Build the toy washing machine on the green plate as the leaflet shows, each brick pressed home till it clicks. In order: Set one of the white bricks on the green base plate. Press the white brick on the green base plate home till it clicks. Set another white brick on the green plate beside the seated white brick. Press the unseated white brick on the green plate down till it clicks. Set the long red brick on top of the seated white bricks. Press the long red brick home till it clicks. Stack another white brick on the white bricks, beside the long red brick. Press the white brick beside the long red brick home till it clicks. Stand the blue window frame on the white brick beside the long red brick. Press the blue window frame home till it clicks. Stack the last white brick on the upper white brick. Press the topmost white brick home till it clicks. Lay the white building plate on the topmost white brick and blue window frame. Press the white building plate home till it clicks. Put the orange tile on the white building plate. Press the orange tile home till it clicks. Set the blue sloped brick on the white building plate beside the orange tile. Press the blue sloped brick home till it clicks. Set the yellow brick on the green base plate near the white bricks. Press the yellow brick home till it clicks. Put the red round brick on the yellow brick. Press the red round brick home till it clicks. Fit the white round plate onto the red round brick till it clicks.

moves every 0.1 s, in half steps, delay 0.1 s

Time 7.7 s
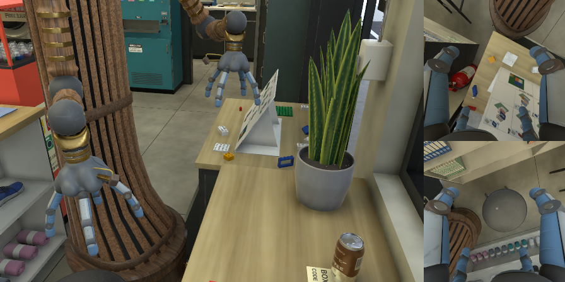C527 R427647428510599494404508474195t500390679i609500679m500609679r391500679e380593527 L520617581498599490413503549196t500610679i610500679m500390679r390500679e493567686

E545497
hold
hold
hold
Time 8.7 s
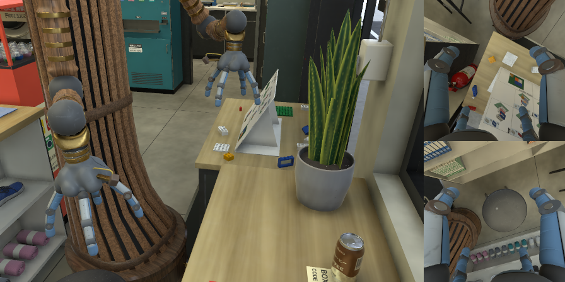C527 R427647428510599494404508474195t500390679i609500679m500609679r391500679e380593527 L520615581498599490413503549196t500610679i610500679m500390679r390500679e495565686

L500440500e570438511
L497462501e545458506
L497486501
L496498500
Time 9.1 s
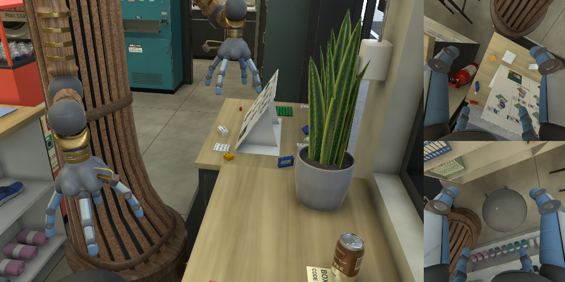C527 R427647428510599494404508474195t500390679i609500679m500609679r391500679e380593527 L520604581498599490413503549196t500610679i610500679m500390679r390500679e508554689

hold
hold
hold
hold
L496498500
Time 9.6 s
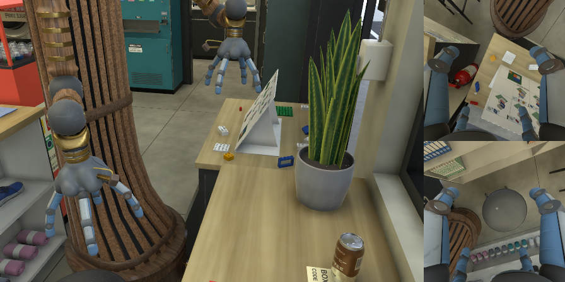C527 R427647428510599494404508474195t500390679i609500679m500609679r391500679e380593527 L520604581498599490413503549196t500610679i610500679m500390679r390500679e508554689

hold
hold
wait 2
L501498498
L504494493498500499500
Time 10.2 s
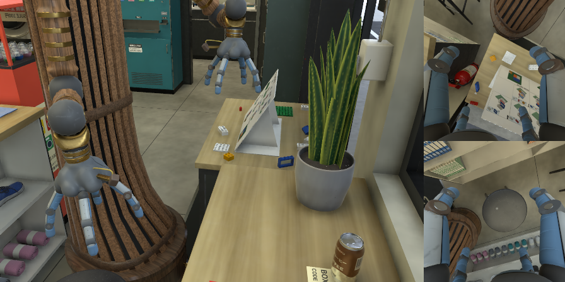C527 R427647428510599494404508474195t500390679i609500679m500609679r391500679e380593527 L520604581498599490413503549196t500610679i610500679m500390679r390500679e508554689

L504492489497498498500
L507490483495498497500e493514489
L512486479492498498500e490518485
L513482478490496497500e493518484
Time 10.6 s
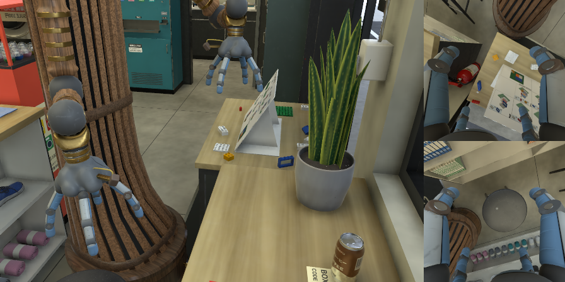C527 R427647428510599494404508474195t500390679i609500679m500609679r391500679e380593527 L521603578499599487413505549196t500610679i610500679m500390679r390500679e507555687

L517480475491494495500e492520482
L522478471490494494500e491522476
L524474468487494495500e487524474
L524472468487494495500e486528473
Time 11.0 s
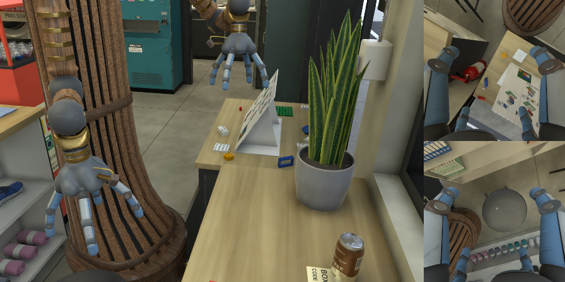C527 R427647428510599494404508474195t500390679i609500679m500609679r391500679e380593527 L526598572502598480411511545196t500610679i610500679m500390679r390500679e505560683

L527470470487492495500e483528469
L531468472485490494500e482530468
L532468473485490494500e478532466
L534466474485488494500e475534464
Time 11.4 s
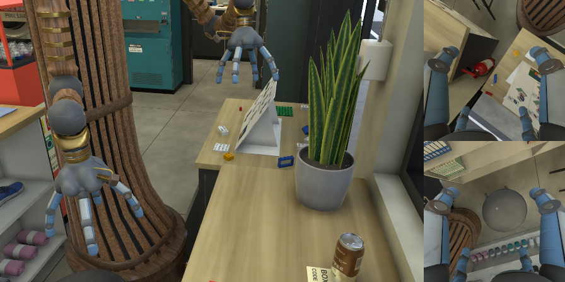C527 R427647428510599494404508474195t500390679i609500679m500609679r391500679e380593527 L533592564507595471409518538196t500610679i610500679m500390679r390500679e502566677

L535466476482488494500e471534462
L536468482482486494500e469534461
L539470488484484495500e469534458
L538472495486482496500e465534456
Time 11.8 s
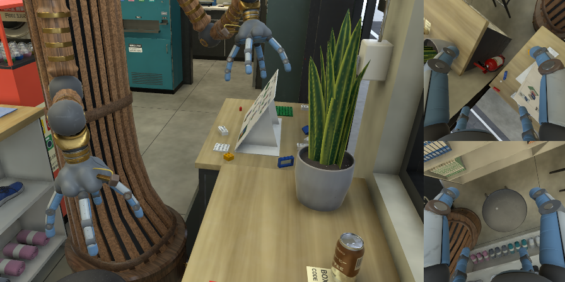C527 R427647428510599494404508474195t500390679i609500679m500609679r391500679e380593527 L542584559513591460407525526196t500610679i610500679m500390679r390500679e496573669

L538476499486482496500e459534455
L538480506485480498500e457532454
L538486515486478501500e455530455
L536492521487478502500e453530454
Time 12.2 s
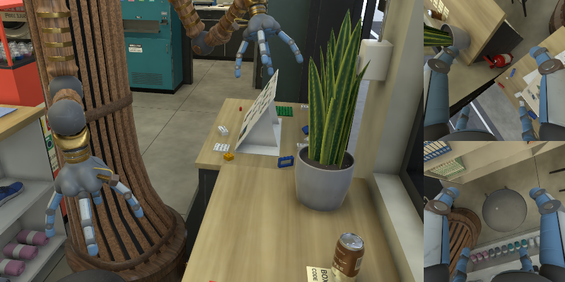C527 R427647428510599494404508474195t500390679i609500679m500609679r391500679e380593527 L551579558520586453405528510196t500610679i610500679m500390679r390500679e487581659

L534498529487476502500e451528453
L532504540489474503500e447526455
L530510552490472506500e446522457
L527518565489470510500e445520459
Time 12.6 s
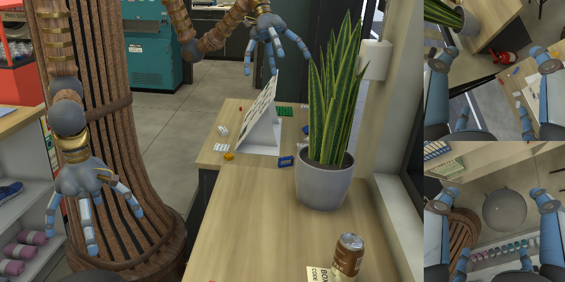C527 R427647428510599494404508474195t500390679i609500679m500609679r391500679e380593527 L560578564527582449404525490196t500610679i610500679m500390679r390500679e476587649

L524524574488468512500e447516460
L520528584490464513500e449514465
L517530593490462513500e451512469
L514530599490460513500
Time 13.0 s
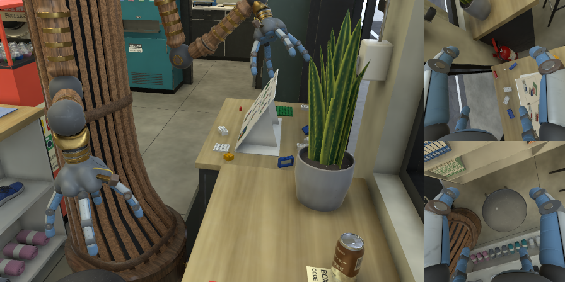C527 R427647428510599494404508474195t500390679i609500679m500609679r391500679e380593527 L566583581532580449408514465196t500610679i610500679m500390679r390500679e464591640

L511530604491456511500
L508530609490452508500
L503530613493450508500
L498530617494448506500
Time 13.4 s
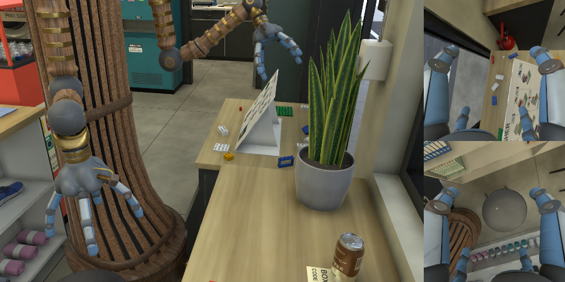C527 R427647428510599494404508474195t500390679i609500679m500609679r391500679e380593527 L569591604541578454424502435196t500610679i610500679m500390679r390500679e453593634

L492530620497448505500e456500481
L485530621497448505500e458500489
L475530625500448504500e457500486
L469528621501450505500e459498483
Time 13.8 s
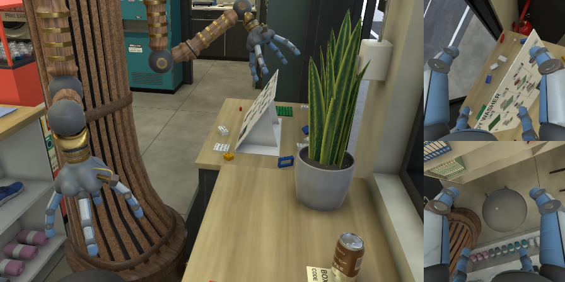C527 R427647428510599494404508474195t500390679i609500679m500609679r391500679e380593527 L568598630553579468454495411196t500610679i610500679m500390679r390500679e443593629

L464526613502454504500e463496483
L459524606503458502500e463498483
L454522598503462502500e466498487
L452520590504464505500e468496488
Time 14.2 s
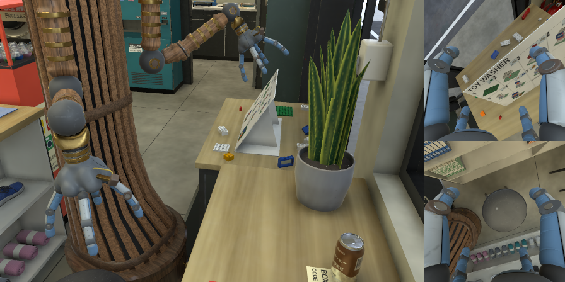C527 R427647428510599494404508474195t500390679i609500679m500609679r391500679e380593527 L560604657558581488488494401196t500610679i610500679m500390679r390500679e434592625

L451516580505468503500e472494488
L453514572505472503500e474496489
L456512562503476502500e477496491
L460508553503480502500e481496493
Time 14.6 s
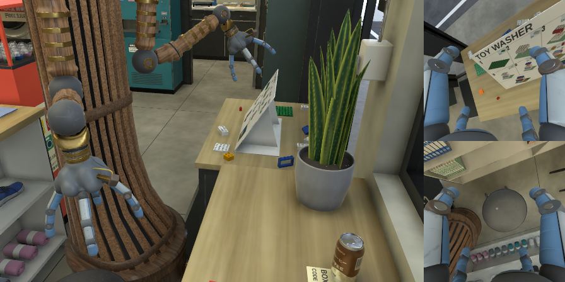C527 R427647428510599494404508474195t500390679i609500679m500609679r391500679e380593527 L549609676557582505513497401196t500610679i610500679m500390679r390500679e427591622

L465508544503482502500e482496494
L472506537503486502500
L478504526503490502500
L485502517502492501500
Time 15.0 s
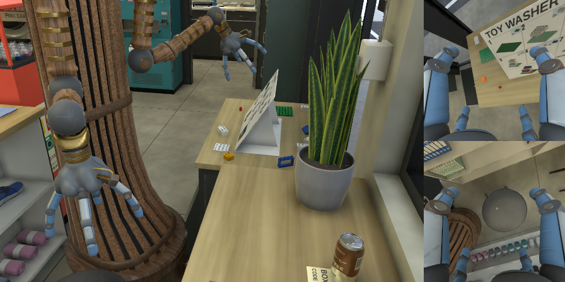C527 R427647428510599494404508474195t500390679i609500679m500609679r391500679e380593527 L541611686554583514526499403196t500610679i610500679m500390679r390500679e424591621

L492500509
hold
hold
Lt500500499i508500496m500501499r501500499
Lt500491503i512500494m500513504r513500504
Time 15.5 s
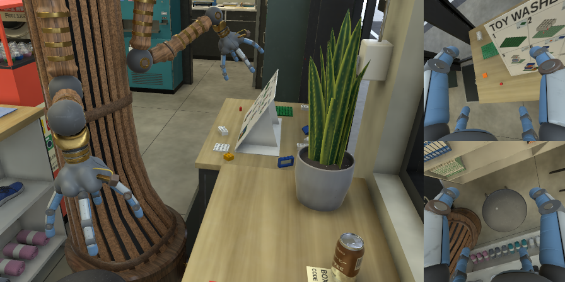C527 R427647428510599494404508474195t500390679i609500679m500609679r391500679e380593527 L539611689553583516530500404196t500610679i610500679m500390679r390500679e423590620

Lt500477507i513500494m500515505r515500505
Lt500477507i513500493m500515504r514500504
Lt500477505i512500493m500515503r515500503
Lt500485503i510500494m500515503r515500503
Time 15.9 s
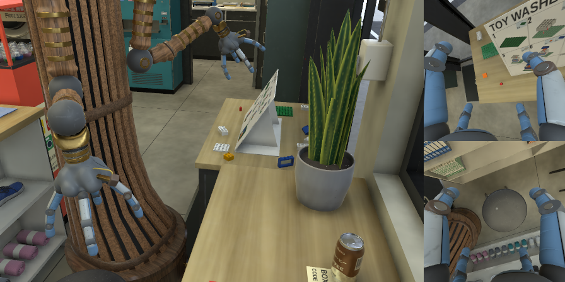C527 R427647428510599494404508474195t500390679i609500679m500609679r391500679e380593527 L539611688553583516530500404167t500591685i623500672m500404683r404500683e423590620

Lt500489501i509500493m500515502r515500502
Lt500493500i508500494m500515502r515500502
Li508500494m500515501r515500501
Lt500495499m500513500r515500500
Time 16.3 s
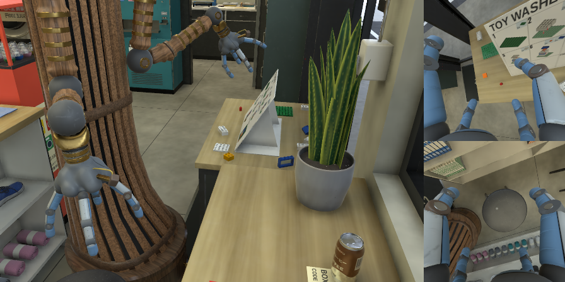C527 R427647428510599494404508474195t500390679i609500679m500609679r391500679e380593527 L539611688553583516530500404133t500574687i635500665m500422686r421500686e423590620

Lt500495499r515500500
Lt500495499i501500499m500507499r515500499
L497502498t500495498m500506498r515500498
L487514483t500494498r515500498
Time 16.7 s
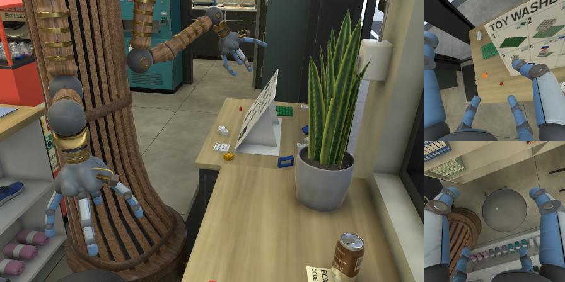C527 R427647428510599494404508474195t500390679i609500679m500609679r391500679e380593527 L539611688553583516530500404114t500568686i640500661m500434685r439500686e423590620

L476528465t500493498m500505499r514500498
L467546450t500492497m500505498r514500497e442478449
L461560440t500492497m500505498r514500496e439470427
L458566433t500492496m500504498r514500496e445462408
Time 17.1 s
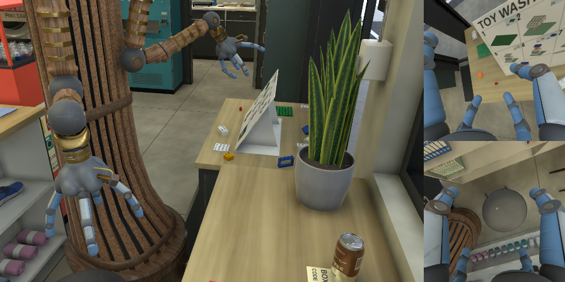C527 R427647428510599494404508474195t500390679i609500679m500609679r391500679e380593527 L535617681553583516530500404099t500559683i640500661m500441684r456500683e415587614

L457566431t500493497m500504498r514500495e449456410
L457566431t500496498m500504498r513500495e456452409
L456566432m500504498r513500494e457452419
L456566432m500504498r513500494e452452439
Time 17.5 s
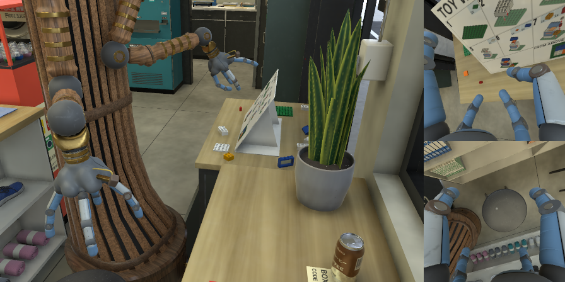C527 R427647428510599494404508474195t500390679i609500679m500609679r391500679e380593527 L526632666553583516530500404084t500550679i640500661m500447681r473500678e404578594

L456564432r512500493e460450442
L456566432500500500500r512500493e466452443
L456566432r512500492e471454451
L458558433r511500492e477456452
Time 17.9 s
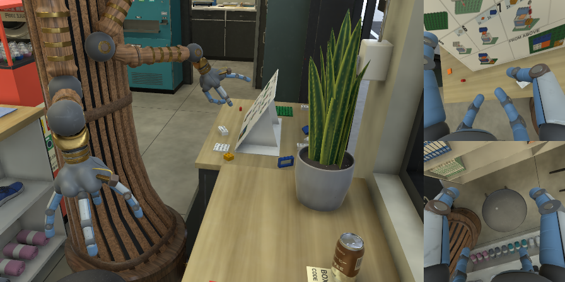C527 R427647428510599494404508474195t500390679i609500679m500609679r391500679e380593527 L516647650553583517530500404080t500550679i640500661m500450679r488500670e395567581

L460550442r511500492e481462461
L471542458500500500500r511500491
L483534474r510500491
L493520489r510500490
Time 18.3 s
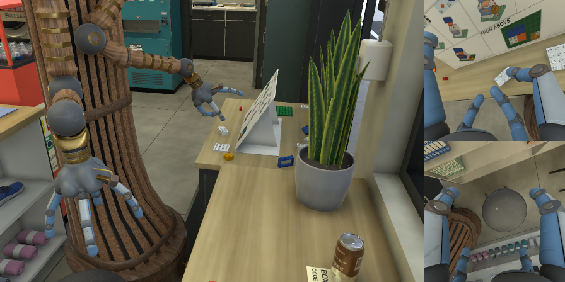C527 R427647427510599494404508474195t500390679i609500679m500609679r391500679e380593527 L508659637554583517530500404080t500550679i640500661m500450679r501500660e391559573

Lr509500490
L499500502r509500490
Lr508500490
L502504501r508500489
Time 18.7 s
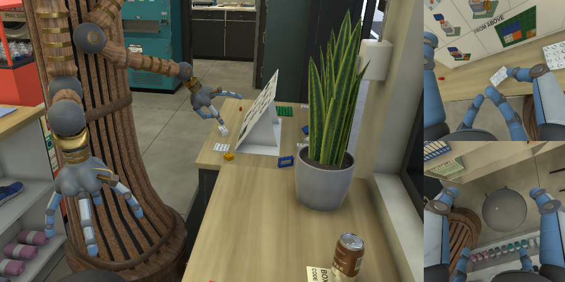C527 R427647428510599494404508474195t500390679i609500679m500609679r391500679e380593527 L507661635554583517530500404080t500550679i640500661m500450679r513500648e390559572

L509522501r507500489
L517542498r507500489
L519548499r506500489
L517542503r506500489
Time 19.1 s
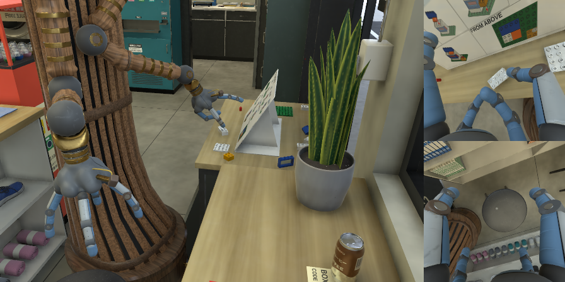C527 R427647428510599494404508474195t500390679i609500679m500609679r391500679e380593527 L509666634554583517529500404080t500550679i640500661m500450679r522500635e393561573

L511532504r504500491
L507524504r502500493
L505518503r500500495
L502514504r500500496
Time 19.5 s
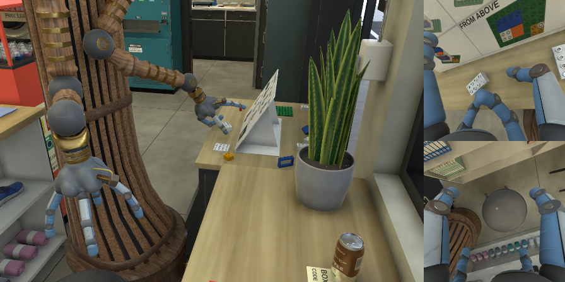C527 R427647428510599494404508474195t500390679i609500679m500609679r391500679e380593527 L512674635553583517530500404080t500550679i640500661m500450679r527500624e397565576

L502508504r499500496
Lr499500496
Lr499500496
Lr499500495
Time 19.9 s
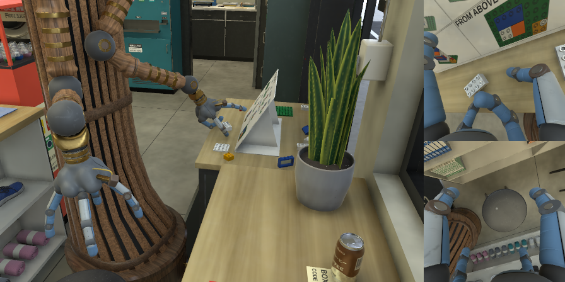C527 R427647428510599494404508474195t500390679i609500679m500609679r391500679e380593527 L513676635553583517530500404080t500550679i640500661m500450679r526500618e398566577

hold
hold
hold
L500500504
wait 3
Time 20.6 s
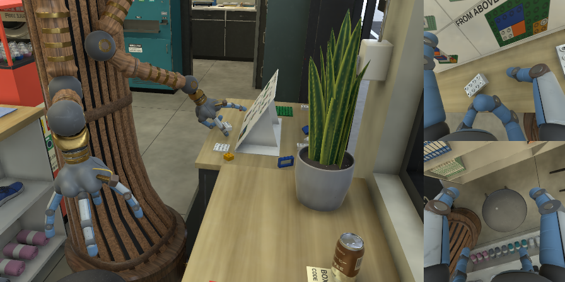C527 R427647428510599494404508474195t500390679i609500679m500609679r391500679e380593527 L513676635553583517530500404080t500550679i640500661m500450679r526500613e398566577

L491476499
L483454497
L481446496
L481450496
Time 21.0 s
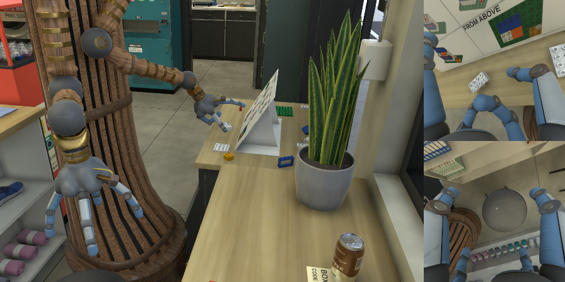C527 R427647428510599494404508474195t500390679i609500679m500609679r391500679e380593527 L510669634553583517529500404080t500550679i640500661m500450679r526500613e395564575

L487460499
L490472501
L495486501
hold
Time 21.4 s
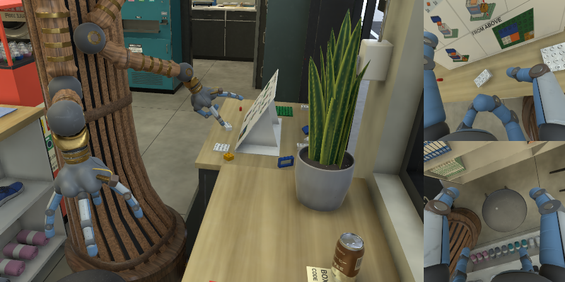C527 R427647428510599494404508474195t500390679i609500679m500609679r391500679e380593527 L508661633553583517529500404080t500550679i640500661m500450679r526500613e391559572

hold
L503488518
L508480537
L515486553
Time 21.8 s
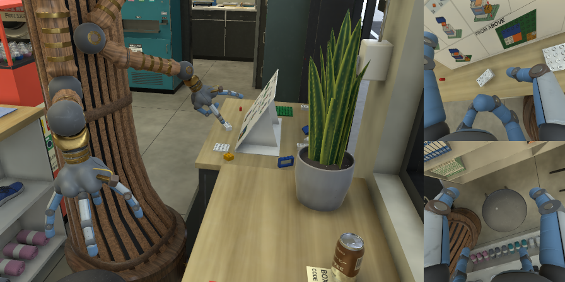C527 R427647428510599494404508474195t500390679i609500679m500609679r391500679e380593527 L508659636553583517530500404080t500550679i640500661m500450679r526500613e391559572

L519496558
L518510545
L513520526
L506516510
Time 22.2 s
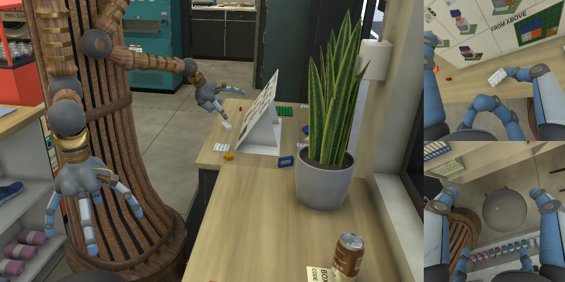C527 R427647428510599494404508474195t500390679i609500679m500609679r391500679e380593527 L512660646553583517529500404080t500550679i640500661m500450679r526500613e394565579

hold
L499500502
hold
L501504505
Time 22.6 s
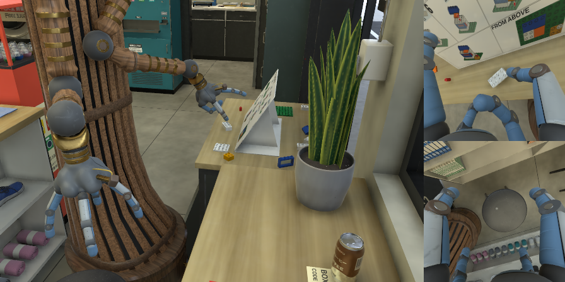C527 R427647427510599494404508474195t500390679i609500679m500609679r391500679e381593527 L513661647553583517529500404080t500550679i640500661m500450679r526500613e395567580

L508522507
L515542506
L515546506
L513542505
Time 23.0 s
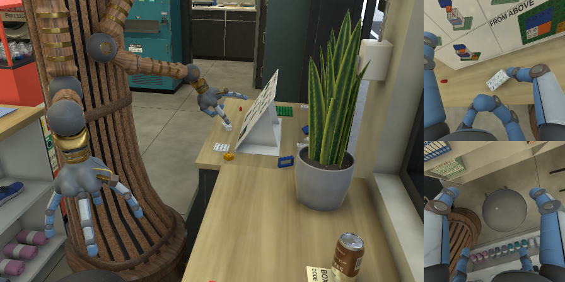C527 R427647428510599494404508474195t500390679i609500679m500609679r391500679e380593527 L515668647553583517530500404080t500550679i640500661m500450679r526500613e397569582

L511532504
L507524504
L505518503
L502514504
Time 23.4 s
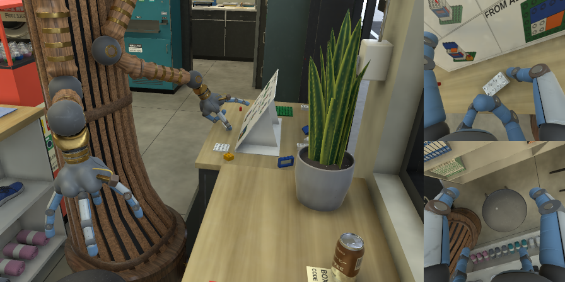C527 R427647428510599494404508474195t500390679i609500679m500609679r391500679e380593527 L517675648553583517530500404080t500550679i640500661m500450679r526500613e401572584

L502506504
hold
L499500502
hold
Lt500490500m500508500
hold
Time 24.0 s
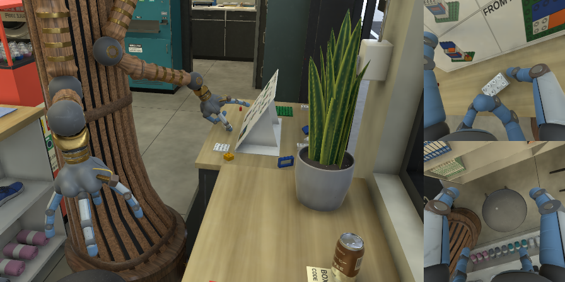C527 R427647428510599494404508474195t500390679i609500679m500609679r391500679e380593527 L518676648553583517530500404080t500550679i640500661m500450679r526500613e401573585

Lm500508500
Lm500505500
hold
Lm500503500
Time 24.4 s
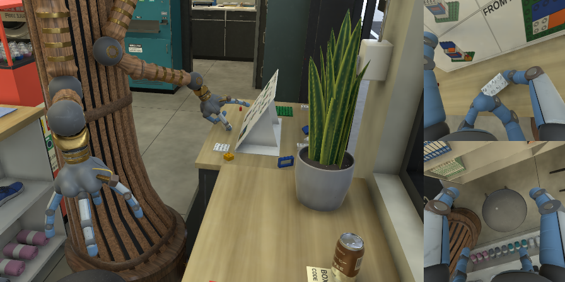C527 R427647428510599494404508474195t500390679i609500679m500609679r391500679e380593527 L518676648553583517530500404062t500541679i640500661m500459679r526500613e401573585

Lt500499500m500503500
Lt500498500m500504499
Lt500497499m500505498
Lt500496499
Lt500496498m500505497
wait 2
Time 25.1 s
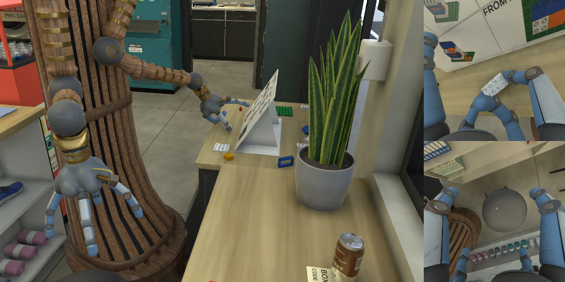C527 R427647428510599494404508474195t500390679i609500679m500609679r391500679e380593527 L518676648553583517530500404060t500540679i640500661m500460678r526500613e401573585

L505484512
L512468528498502499500
L523456551498506499500
L532448568500508500500
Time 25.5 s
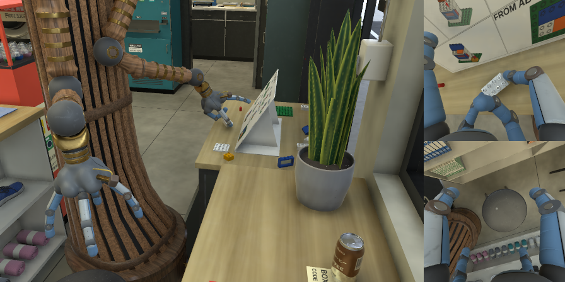C527 R427647427510599494404508474195t500390679i609500679m500609679r391500679e380593527 L520670654554583515527500404060t500540679i640500661m500460678r526500613e402575589

L538446581500510500500e531534550
L542450587500512500500e540538558
L542454590500512500500e548540565
L543458593499512502500e554538569
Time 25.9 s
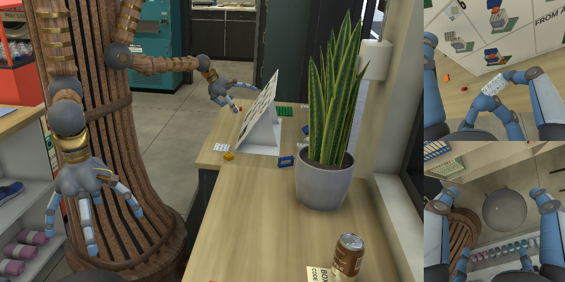C527 R427647428510599494404508474195t500390679i609500679m500609679r391500679e380593527 L528660670555583512520500402060t500540679i640500661m500460678r526500613e407581598

L546468592498510499500e564536572
L550476592498510499500e570532574
L557486589500510500500e578528576
L563494586500510500500
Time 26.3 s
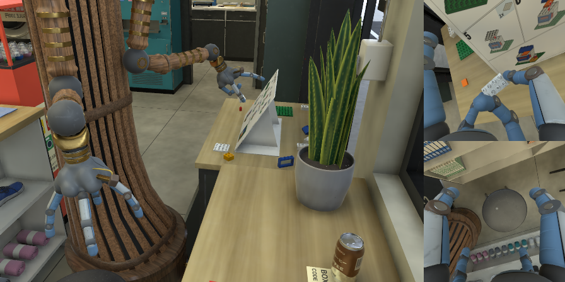C527 R427647428510599494404508474195t500390679i609500679m500609679r391500679e381593527 L539653690556583506512499401060t500540679i640500661m500460678r526500613e421589614

L569502580500512500500
L575506574500512500500
L581510568500510500500
L585514557502510501500
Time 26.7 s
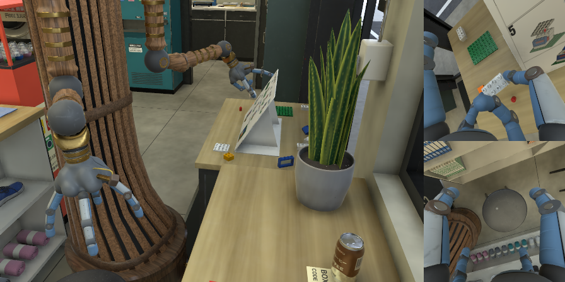C527 R427647428510599494404508474195t500390679i609500679m500609679r391500679e380593527 L556654707556583501503499400060t500540679i640500661m500460678r526500613e440593631

L592520538502510501500
L595526516500510500500
L595530493501510498500
L591532475501510498500
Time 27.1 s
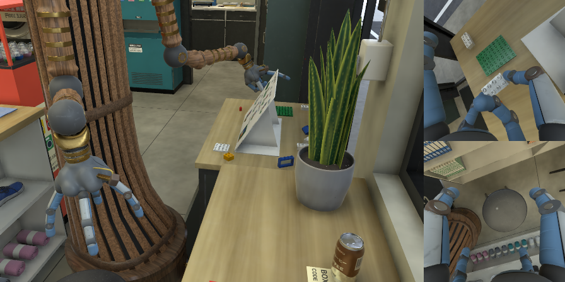C527 R427646428510599494404508474195t500390679i609500679m500609679r391500679e380593527 L577660714556583496494499400060t500540679i640500661m500460678r526500613e458591647

L583532461501510498500
L576530454503510499500
L558528457503508499500
L541524466501506498500
